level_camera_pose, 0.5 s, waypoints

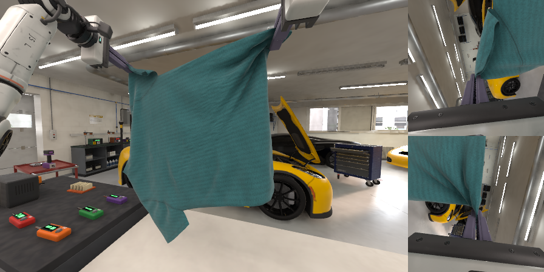R 181 -218 355, 22 8 97, 2 -100 8, 4. L -303 -243 559, 14 9 99, -2 100 -9, 3. Base. Head 23 3. Camera 580, 0 5 100, 100 0 0
R545445339522508597502400508004 L424439390514509599498600491003 B500500500 E500500

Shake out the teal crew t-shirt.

R545468339523509597502400508001 L424462390514509599498600491000 E500501
